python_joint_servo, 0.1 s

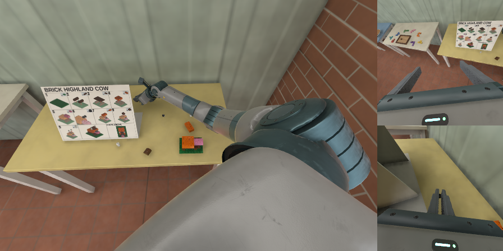R joints 32 25 -26 67 -137 39 -13, 834 -286 76, 74 27 -62, 34 -94 0, 8. L joints 92 82 -45 139 91 -95 -142, 462 399 593, 68 -3 -73, -24 -95 -18, 128. Torso joints 805. Base. Head -43 55. Camera 108 -47 779, 42 -39 -82, -68 -73 0
right.servo_j([0.565, 0.430, -0.446, 1.174, -2.383, 0.686, -0.233])
right.gripper.move(0.008)
left.servo_j([1.607, 1.434, -0.780, 2.433, 1.591, -1.665, -2.484])
left.gripper.move(0.128)
torso.move(0.805)
base.move(0.000, 0.000, 0.000)
head.move(-0.751, 0.960)

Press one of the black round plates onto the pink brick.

right.servo_j([0.437, 0.557, -0.421, 1.437, -2.322, 0.756, -0.205])
right.gripper.move(0.006)
left.servo_j([1.607, 1.434, -0.781, 2.433, 1.589, -1.666, -2.484])
head.move(-0.748, 0.960)
